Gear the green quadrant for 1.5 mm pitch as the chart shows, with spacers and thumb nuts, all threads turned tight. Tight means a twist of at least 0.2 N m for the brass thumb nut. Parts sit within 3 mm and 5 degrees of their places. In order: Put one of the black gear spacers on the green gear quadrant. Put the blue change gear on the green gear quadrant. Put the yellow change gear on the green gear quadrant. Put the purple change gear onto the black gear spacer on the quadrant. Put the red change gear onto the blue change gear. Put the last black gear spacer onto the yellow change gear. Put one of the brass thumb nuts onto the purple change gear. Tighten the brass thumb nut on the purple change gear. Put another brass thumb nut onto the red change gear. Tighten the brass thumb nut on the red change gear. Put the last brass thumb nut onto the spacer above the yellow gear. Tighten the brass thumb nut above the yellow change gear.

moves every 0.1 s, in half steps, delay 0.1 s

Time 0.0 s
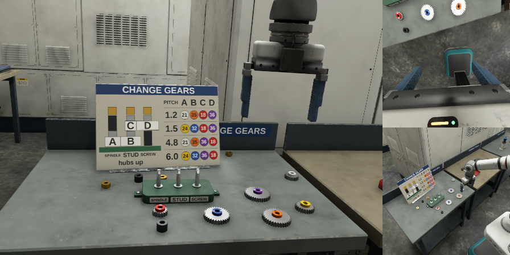C516 R542533390500600501600500496110e572443307

hold
B502500501
B507500503
B515500506
B523500510
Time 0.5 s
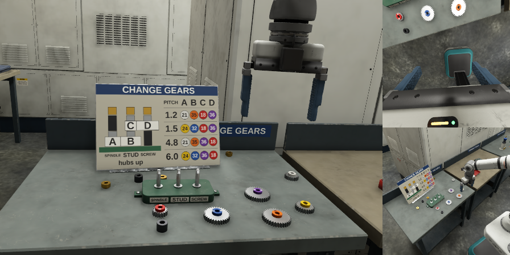C516 R542533391500600501600500496110e572443308

B531501515
B537501520
B543501522
B548501524
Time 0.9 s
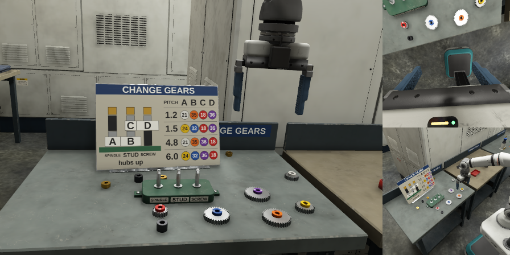C516 R540533403500600501600500499110e572443320

B552502526
B554502528
B554503528
B553503527
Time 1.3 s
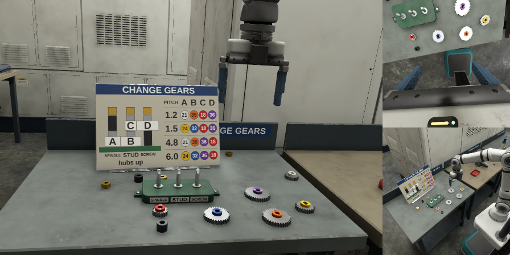C516 R533533422500600501600500504110e570443339

R499500498 B551503525
B548504521
B544504517
R500500500 B538504512
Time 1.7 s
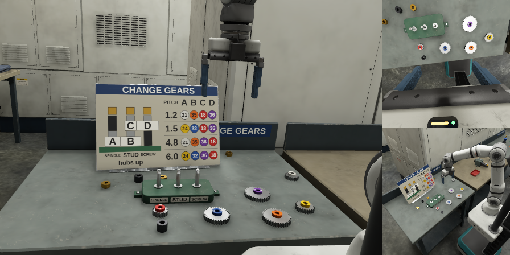C516 R524533438500600501599500511110e567443359

B532505506
B525505501
B517505495
B508506493
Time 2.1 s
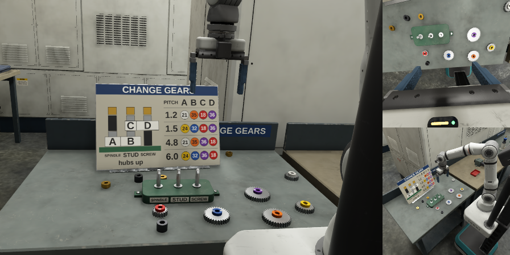C516 R519533449500600501599500515110e564443372

hold
hold
hold
hold
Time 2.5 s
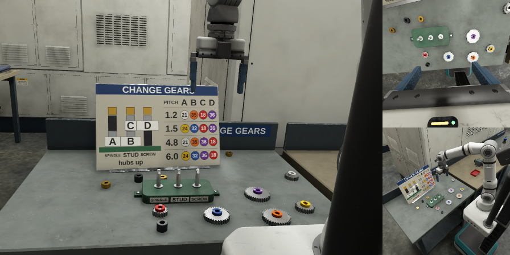C516 R519533450500600501599500514110e564443374

R492516489500500500495 B500500500
R481536477500500500484
R467562462
R460580452500500500475
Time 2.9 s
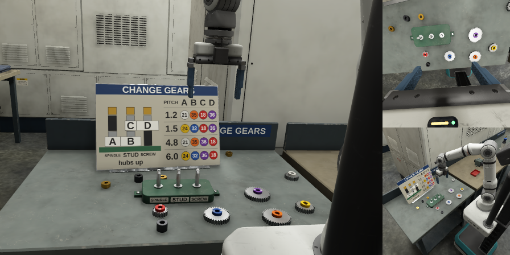C516 R517538447500600501599500514104e563443374

R456588446500502500500
R455590444500502500483
R453590442
R453590442498500501487
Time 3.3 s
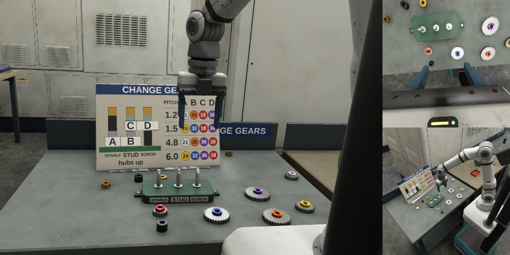C516 R508556436500600501599500513073e557444377

R455590444
R456590446500502500487
R456590446
R456590446500500500491
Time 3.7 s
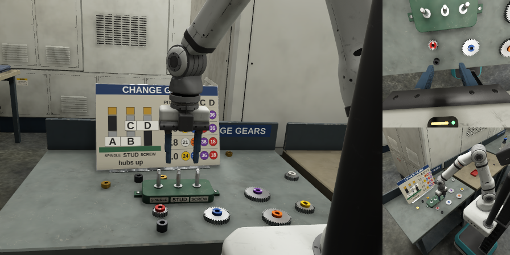C516 R498574425500600501599499513052e547448381

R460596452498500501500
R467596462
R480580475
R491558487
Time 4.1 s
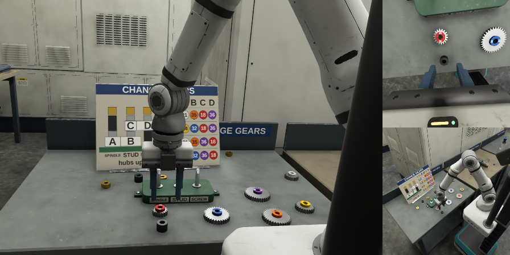C516 R491594416500600500599500512044e532455386

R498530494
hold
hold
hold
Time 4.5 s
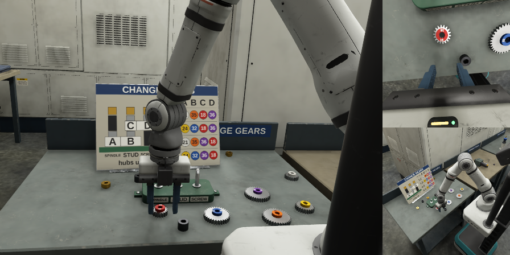C516 R490599415500600500599500512044e527459389

hold
R515500504
R531500505
R552500507
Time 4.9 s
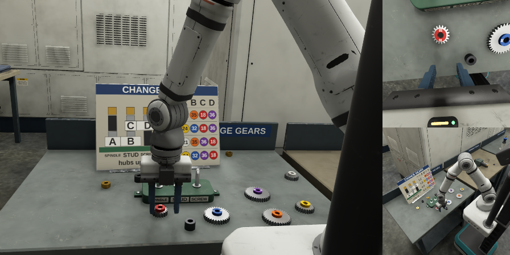C516 R492599415500600500599500513044e527459389

R561498510
R556500509
R542500507
R521500502
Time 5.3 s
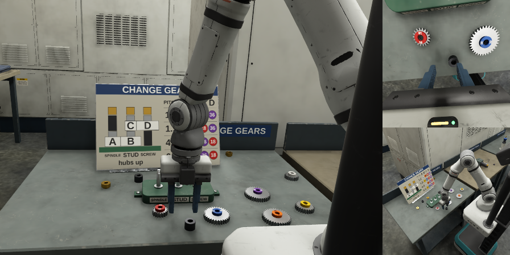C516 R503599417500600500599500512044e533457391

hold
hold
R500500500
hold
R506508501500500500497
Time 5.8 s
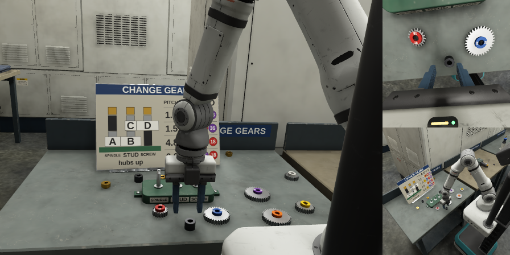C516 R504599417500600500599500513044e534456391

R511522502
R514536502500500500493
R508540501
R502530499
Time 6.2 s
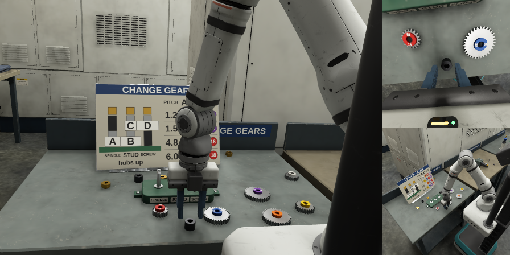C516 R506604418500600500599500512036e532459394

R499514498
hold
hold
R500500500500500500481
hold
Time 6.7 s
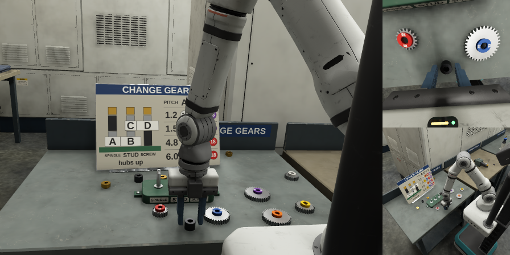C516 R506607417500600500599500513036e530461396

hold
hold
hold
hold
hold
R500500500500500500490
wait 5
R500478500
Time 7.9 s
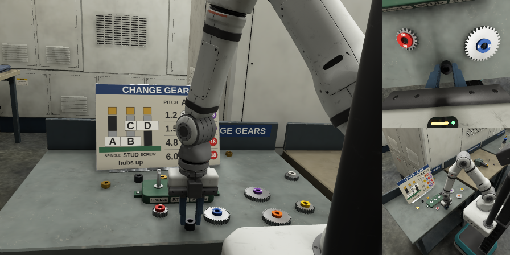C516 R506607417500600500599500513025e530461396

R501454502
R501424504
R500406510
R501400532
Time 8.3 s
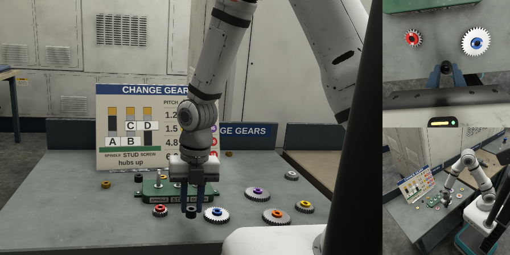C516 R506597418500600500599500513025e535456392

R506410553
R509434580
R509460597
R510482609
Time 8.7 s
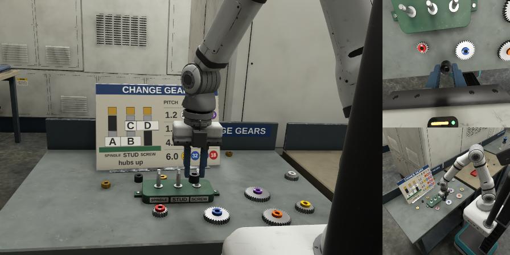C516 R508580430500600500599500513025e546449386

R511496611
R513502609
R511506603
R508516579
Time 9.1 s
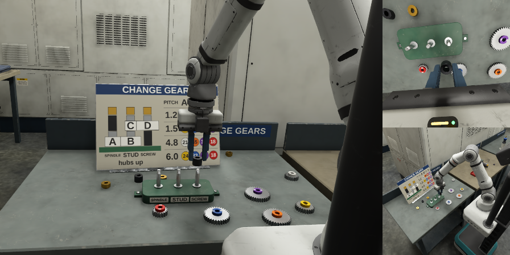C516 R510579452500600500599500513025e546454396

R504524546
R501518519
hold
hold
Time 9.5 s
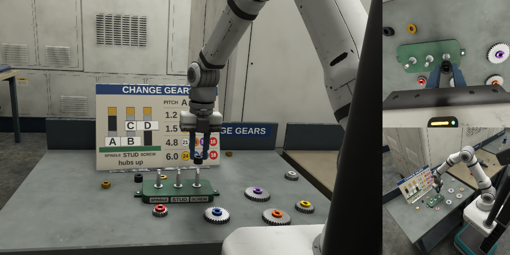C516 R511583461500600500599500513025e545459405

hold
hold
R500514497
R501528494
R501534494
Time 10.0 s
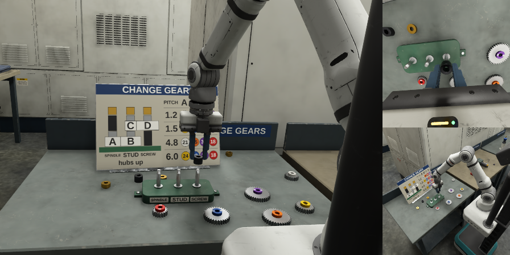C516 R511583461500600500599500513025e545459405

R500528497
R502526499
R500528500
R500536500
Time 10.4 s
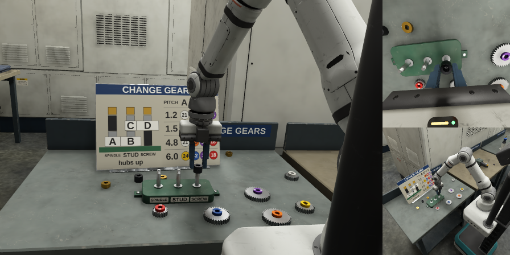C516 R511590460500600500599500513025e543462408

R502544499
R500540500
R500530500
hold
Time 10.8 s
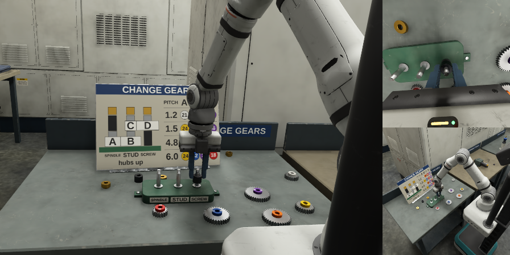C516 R511598460500600500599500513025e540465412

R500504500
hold
hold
R500500500500500500519
hold
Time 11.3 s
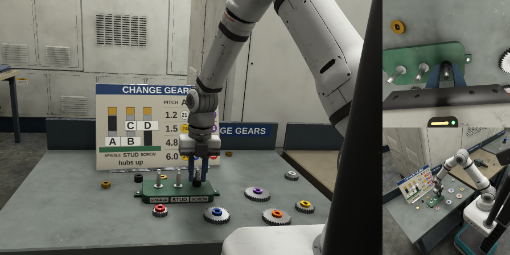C516 R511600460500600500599500513025e540466413

hold
hold
hold
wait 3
R500480500
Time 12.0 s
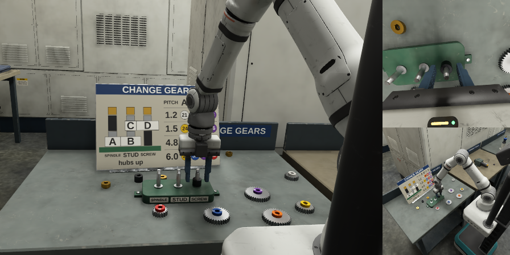C516 R511600460500600500599500513044e540467413

R502458499
R504432492
R509422479
R521444450500498500500
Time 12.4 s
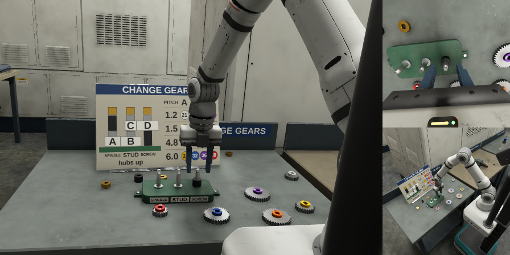C516 R512590459500600500599500513044e542462409

R534482424
R542514408500498500500
R542526408500498500500
R537540414
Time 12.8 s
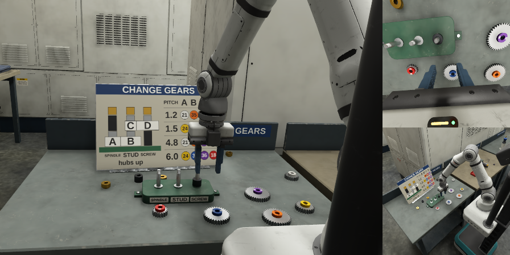C516 R518587444500600501599500514044e547454398

R532550428499498498500
R520552453
R511544477
R503526493
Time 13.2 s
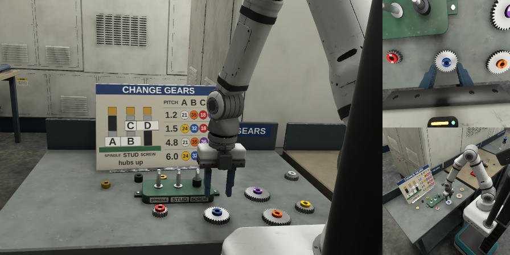C516 R523597432500600500599499515044e546454397

hold
R500500500
hold
hold
R500516500
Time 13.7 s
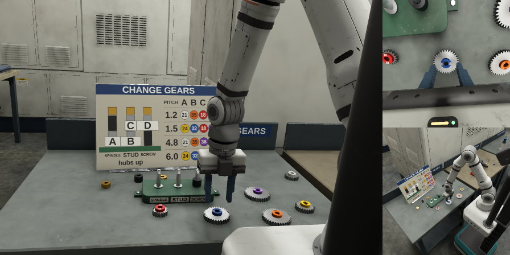C516 R524599431501600500599499515044e545456399

R499532498500498500492
R500540497
R499536498
R500522497
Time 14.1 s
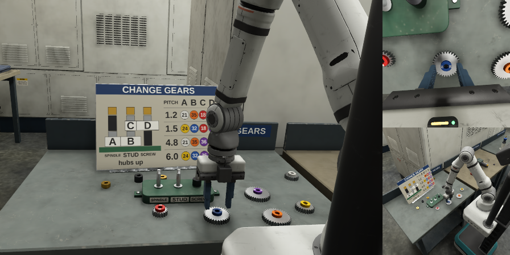C516 R523604431501600500599499516044e542459403

hold
hold
R500498500501502502477
R500500500
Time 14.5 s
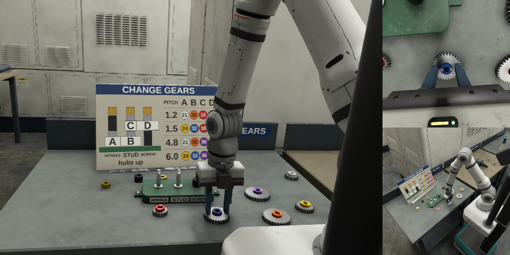C516 R523607431501600500599499516036e541461405

R500500500500500500500
hold
hold
hold
R500478500
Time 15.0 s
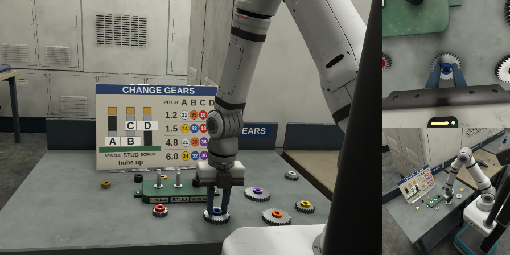C516 R523607431500600500599500515026e541461405

R500452500
R495418506
R488398514
R467400533
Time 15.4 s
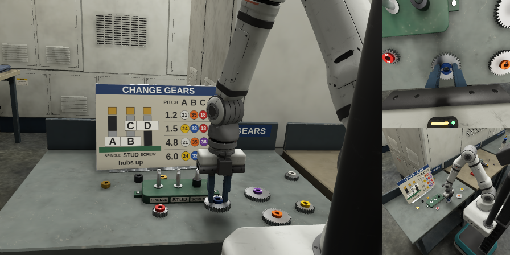C516 R523596431500600500599500515026e545456399

R449418552
R431450572
R424474582
R421494585
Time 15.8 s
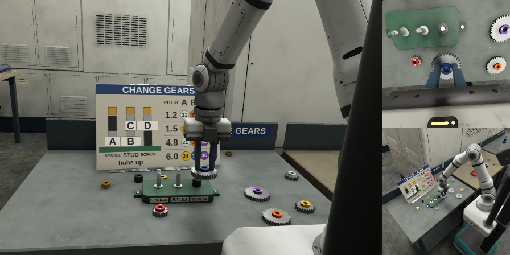C516 R512582443501600500599499515026e548452393

R424502580
R442514559
R463522537
R485518516
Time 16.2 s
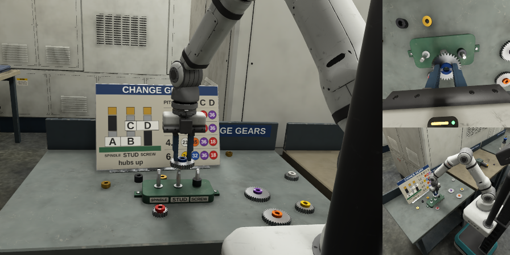C516 R499583457501600500599499515026e540460402

hold
hold
hold
hold
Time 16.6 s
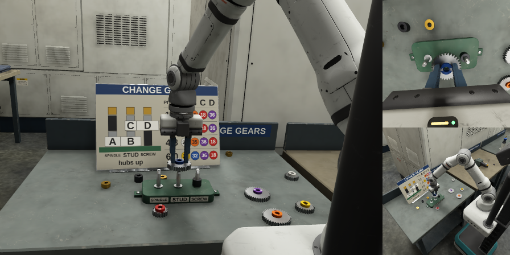C516 R498585458500600500599500515026e538462405

R500510500
R500520500
R500528500
R500528500
R500534497
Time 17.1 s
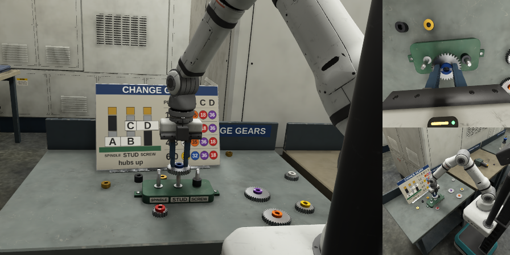C516 R498589458500600500599500515026e536464406

R500544497
R502542499
R500532500
R500516500
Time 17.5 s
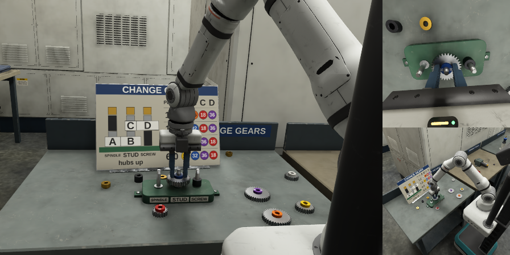C516 R498597458500600500599500515026e534468410

hold
hold
R500500500500500500518
hold
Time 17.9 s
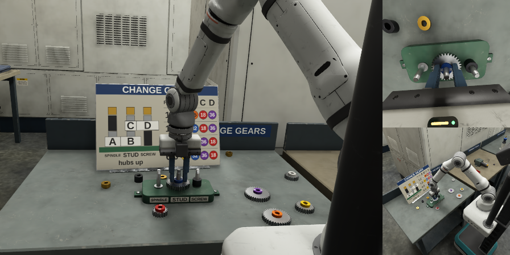C516 R498599458500600500599500515026e533469411

R500498500
hold
hold
hold
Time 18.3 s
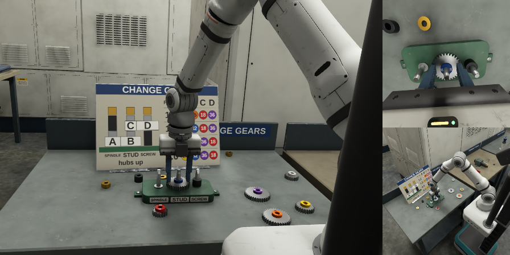C516 R497599458500600500599500515044e533469411

R502478499
R503452498
R518424497
R538418495
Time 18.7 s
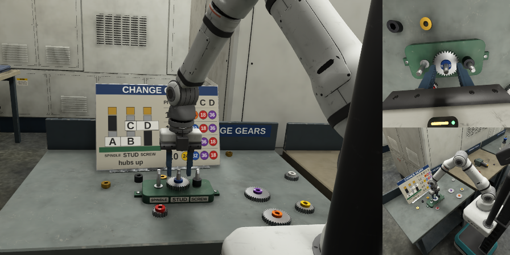C516 R498593458500600500599500515044e534466409

R573444492
R602480488
R617504484498498501500
R618510486
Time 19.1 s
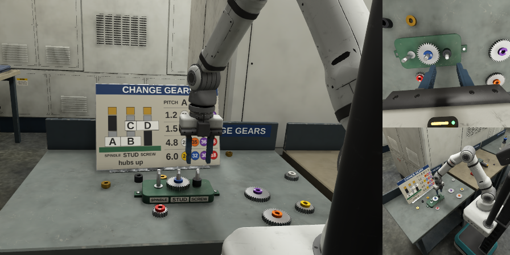C516 R514584456500600500599500516044e545458403

R620510485
R618510486
R617510484
R617510484
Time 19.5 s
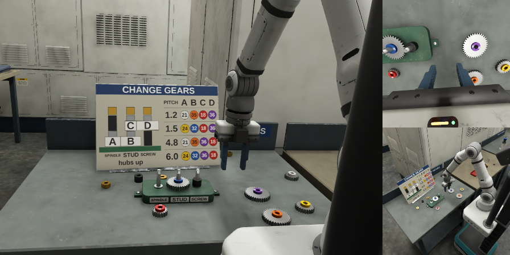C516 R538586453499600500599501516044e556454401

R617510484
R618508486
R618510486500498497500
R618512486
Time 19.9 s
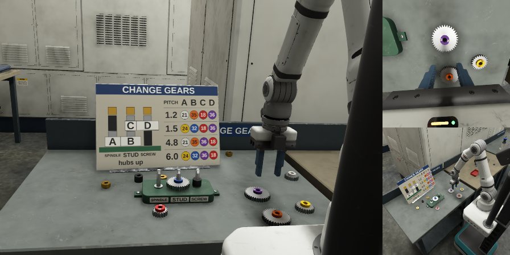C516 R561588450499600500599501516044e567451401

R611524486500498500500
R601538489
R570548491
R536546496
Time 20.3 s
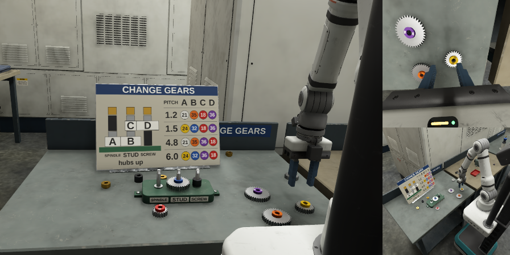C516 R583594447499600500598501518044e578453403

R512530499
hold
hold
hold
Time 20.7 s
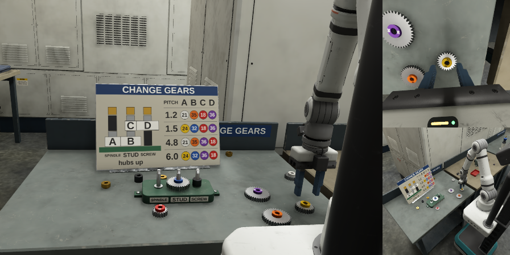C516 R586599447499600500598501518044e582456409

hold
hold
R501516502
R501532502500500500492
R503540500
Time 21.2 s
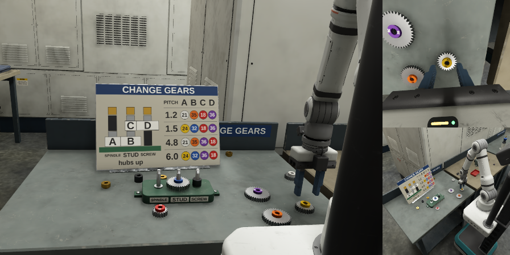C516 R586600447500600500598500518044e582456409

R503536500
R500522497
hold
hold
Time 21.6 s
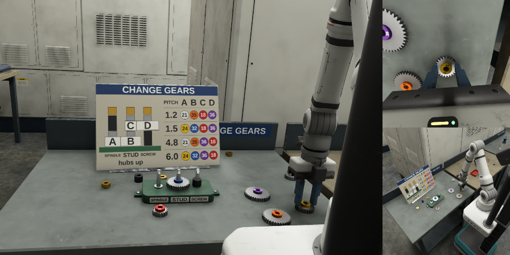C516 R586607447499600500598500518036e583461416

R500498500500500500481
hold
hold
R500500500
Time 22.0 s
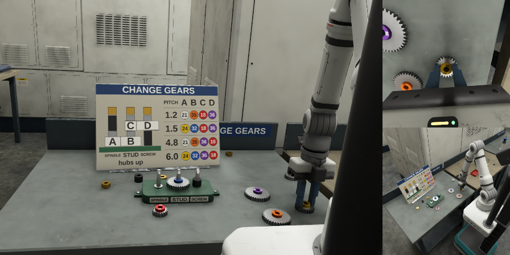C516 R586607447500600500598500518025e583461416

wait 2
R500480500
R498456501
R493424500
R483404500
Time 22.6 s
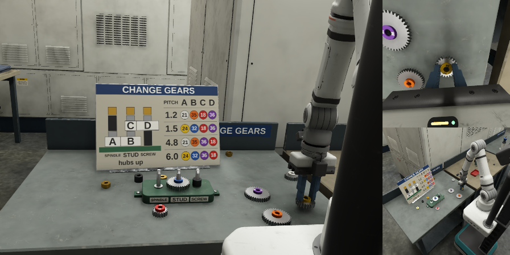C516 R586602447500600500598500518025e582459412

R461404504
R436418507
R411444507
R397468508500502500500
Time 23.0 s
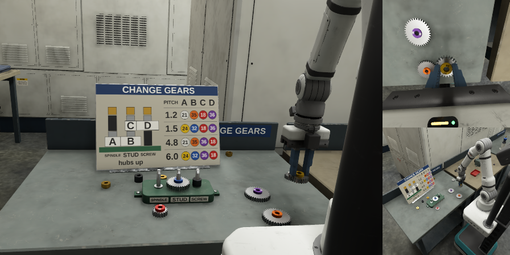C516 R576584448500600500598500518025e577449397

R391488510
R389496511
R388500509
R387500511
